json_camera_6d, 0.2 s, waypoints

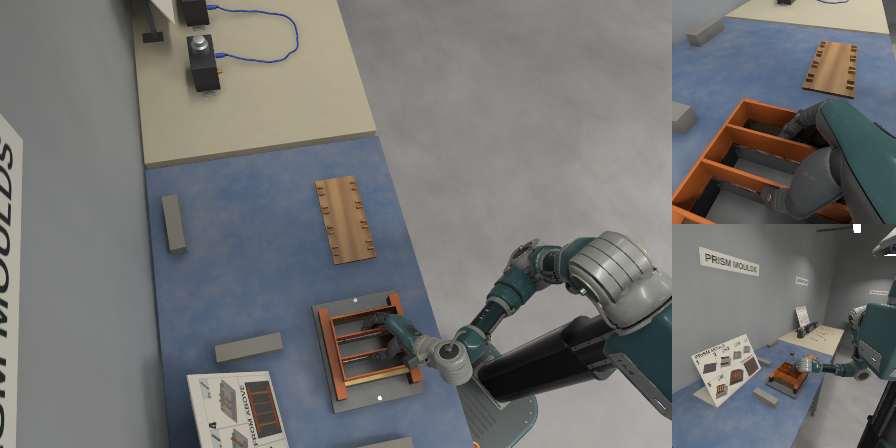R 84 280 1211, -65 44 63, -24 -90 38, 48, tips 15 14 124, 21 77 126, 4 77 126, -13 77 122, -28 87 110. Base. Camera 1294, 8 -42 -91
{"arm": {"position": [0.084, 0.280, 1.211], "rotation": [-0.725, -0.092, -0.682, -0.240, -0.895, 0.375], "gripper": 0.048, "thumb": [0.015, 0.014, 0.124], "index": [0.021, 0.077, 0.126], "middle": [0.004, 0.077, 0.126], "ring": [-0.013, 0.077, 0.122], "little": [-0.028, 0.087, 0.110]}, "base": [0.000, 0.000, 0.000]}

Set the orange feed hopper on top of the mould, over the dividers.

{"arm": {"position": [0.084, 0.281, 1.214], "rotation": [-0.728, -0.090, -0.680, -0.240, -0.895, 0.376], "gripper": 0.036, "thumb": [0.015, 0.013, 0.124], "index": [0.021, 0.078, 0.126], "middle": [0.004, 0.078, 0.126], "ring": [-0.012, 0.078, 0.122], "little": [-0.028, 0.089, 0.110]}, "base": [0.000, 0.000, 0.000]}
